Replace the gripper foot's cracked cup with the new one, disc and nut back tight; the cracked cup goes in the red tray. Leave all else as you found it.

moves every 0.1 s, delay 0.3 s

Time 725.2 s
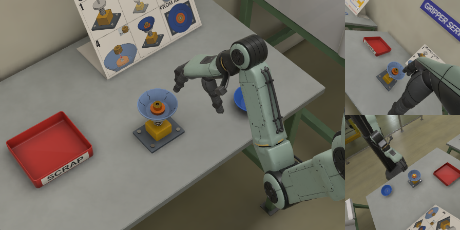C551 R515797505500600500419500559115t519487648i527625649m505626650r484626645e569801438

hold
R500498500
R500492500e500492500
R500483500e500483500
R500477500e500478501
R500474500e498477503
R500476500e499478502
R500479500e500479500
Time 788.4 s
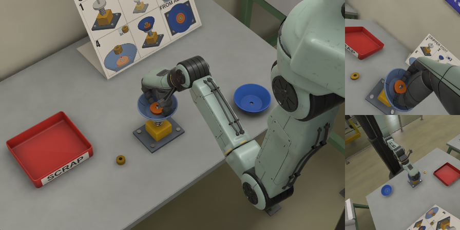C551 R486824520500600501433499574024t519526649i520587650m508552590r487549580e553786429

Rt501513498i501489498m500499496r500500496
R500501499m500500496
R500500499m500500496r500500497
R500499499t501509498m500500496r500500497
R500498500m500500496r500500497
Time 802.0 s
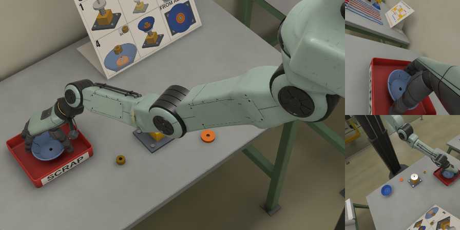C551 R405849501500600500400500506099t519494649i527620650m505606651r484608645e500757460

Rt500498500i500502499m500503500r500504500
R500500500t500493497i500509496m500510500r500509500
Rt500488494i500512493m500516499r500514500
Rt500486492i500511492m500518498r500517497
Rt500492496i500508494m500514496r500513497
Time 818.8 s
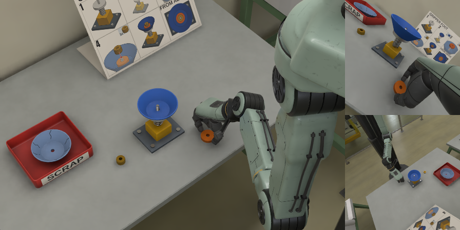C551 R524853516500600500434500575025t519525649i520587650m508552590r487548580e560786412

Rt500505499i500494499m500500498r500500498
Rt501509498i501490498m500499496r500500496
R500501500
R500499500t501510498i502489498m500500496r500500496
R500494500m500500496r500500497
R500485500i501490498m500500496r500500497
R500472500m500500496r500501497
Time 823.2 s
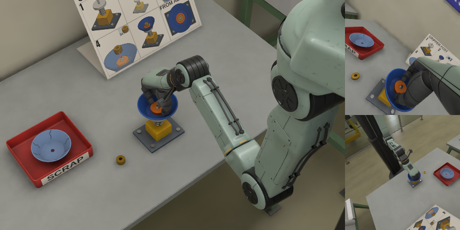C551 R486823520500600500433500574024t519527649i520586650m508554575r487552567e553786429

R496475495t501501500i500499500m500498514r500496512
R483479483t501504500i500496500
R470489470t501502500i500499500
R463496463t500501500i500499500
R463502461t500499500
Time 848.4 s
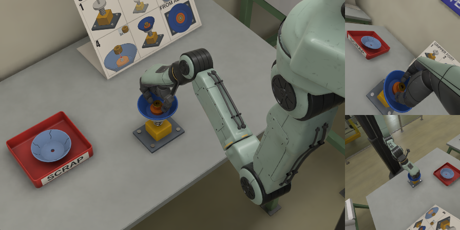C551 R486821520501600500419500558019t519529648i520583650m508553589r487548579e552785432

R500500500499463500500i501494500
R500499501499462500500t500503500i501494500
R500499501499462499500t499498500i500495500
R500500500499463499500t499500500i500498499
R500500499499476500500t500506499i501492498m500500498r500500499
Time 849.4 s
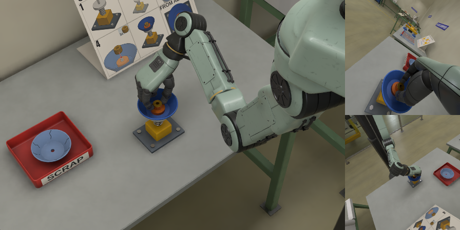C551 R486821520500600500411500455011t519533648i521575650m508553588r487548578e543776460

R501499499501538500500m500500496r500501497
R500499499501536500500
R500499498501534500500t505514497m500500496r500501497
R500499498501533500500
R500499498501532500500i502485496m500501497r500501497
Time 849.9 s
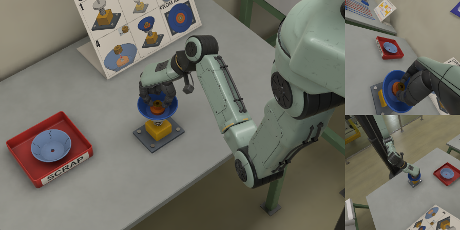C551 R486821520501600499405501532010t517534648i521575650m508552581r487549572e550784440

R500499498501531500500
R500500498501531500500
R499500498500532500500t505513497m500501499r500502499
R499500499500532500500
R499500499500531500500
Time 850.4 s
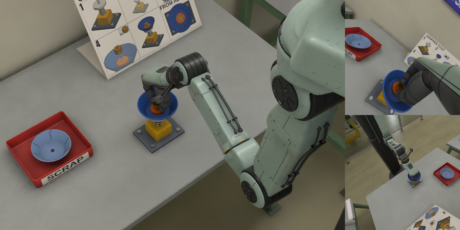C551 R486821520500600500441501581010t518535648i521576650m508553577r487550568e553786429

R499500499500532500500
R498500499500535499500
R498500499500537499500
R498500499500539499500
R498500499500539499500t504511497i502488496
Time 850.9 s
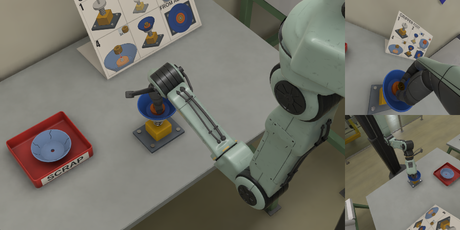C551 R487821520499600499497501600011t518535648i521576650m508554576r487552567e549785430

R498500499500536500500t501504499i500495499
R498499500500528500500t500499500i500501500
R498499500500502499500
R498500500500473499500t501499500
R500500499500461500500t500499500i500500499
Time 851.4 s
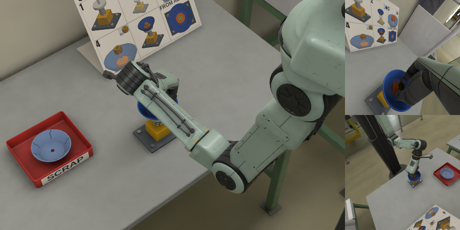C551 R487821520499600500563501577011t519535648i521576650m508554576r487552567e535781439

R501499499500461501500t500497500i500501500
R501499500500462501500t500495500i499505499m500500502r500499503
R500499500501464501500t500497500i499505499m500498507r500498506
R499500500501467501500t501499500m500499505r500499506
R499500500500468501500i500501500m500500507r500499507
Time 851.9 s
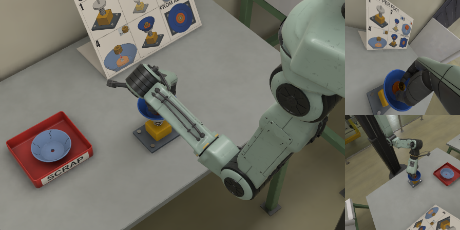C551 R486821520501600499528501596015t519533648i520579650m508554576r487552567e543784434

R500499500500468501500i500499501m500500503r500499506
R501499501500469501500m500500503r500498505
R501500501500470501500m500500503
R500500501500470501500
R500500500500470501500m500500503r500500501
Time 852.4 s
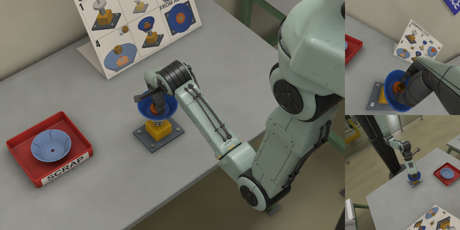C551 R486821520501600499464501593019t519530648i520584650m508553584r487550577e552786428

R500499500500469501500m499500503
R500499500500467501500
R500500501499466500500
R500500501499465500500t500502501i500495500
R500500501499463500500t500504501i501493500
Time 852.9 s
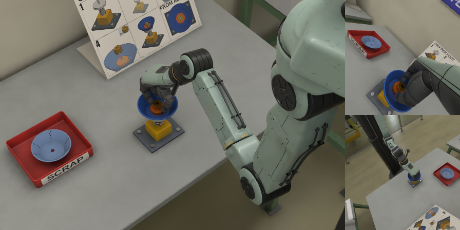C551 R486821520501600500418500557019t519530648i520583650m508553588r487548580e552785433

R500500500499463500500t500504500i501493500
R500499500499463500500t500506500i501493500
R500499500499462499500t500502500i501493500
R500500500499462499500t500505499i501494498r500500499
Rt500510497i501488496m500500497r500500497
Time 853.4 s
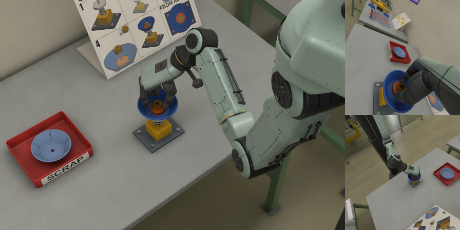C551 R486821520500600501400500492013t520533649i521578651m508553589r487548580e547781449

R500500501499513499500t501516495i502484494m501500496r500500496
R501499500500537499500
R501499499500544500500t500517495i502484495m500500496r500500497
R500499500500544500500t501516496m500500496r500500497
R500499500500541500500i503483495m500500496r500500497
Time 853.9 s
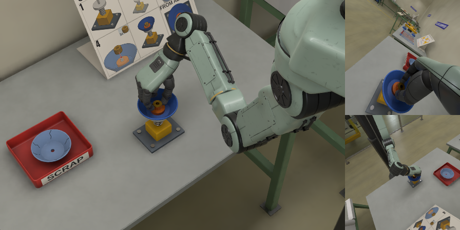C551 R486821520500600500410500456010t520534649i521575650m508553587r487549577e543777459

R500499500501538500500t504516496m500500496r500501497
R500499500501535500500m500500496r500501497
R501499500501533500500
R500499499501532500500i502484495m500500497r500501497
R500500499501532500500
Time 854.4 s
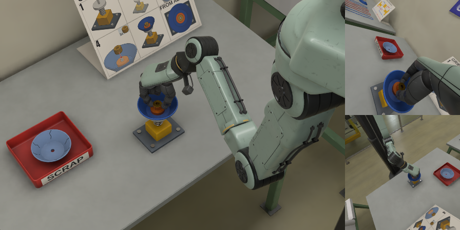C551 R486821520500600499406501534010t518535649i521575650m508553581r487549572e550784439

R500500499501532500500m500501498r500501498
R500499499501531499500
R500499499500531499500r500501499
R500500499500531499500
R500500499500531499500
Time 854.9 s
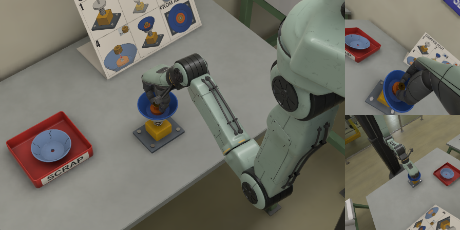C551 R486821520499600500443500582010t518535649i521576650m508553577r487551568e553786428

R500499499500533500500
R500500499500535499500
R500500499500536499500
R499499499500538499500
R499499499499539499500t503512497i501487496
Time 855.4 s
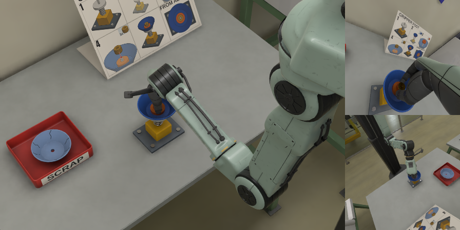C551 R486821520499600500500500600010t519535649i521576650m508554576r487551568e549785430

R499500499499536499500t501504499i500496499
R499499499500530499500t500499500i501500500
R499499499500517499500i500501500
R500499499499506499500t500499500
Ri500500499
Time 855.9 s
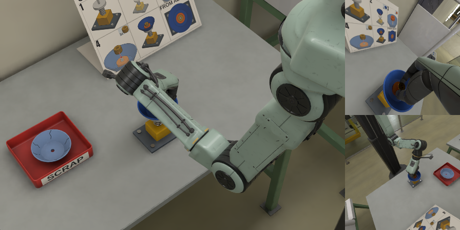C551 R486821520499600500564501577011t519535649i521576650m508554576r487551568e535781439

Rt500497500i500502500
Rt500494500i499506499m500499503r500499503
Rt501496500m500500507r500497507
Ri499503500m500500507r500497508
R500500500500497500500m500500507r500499507
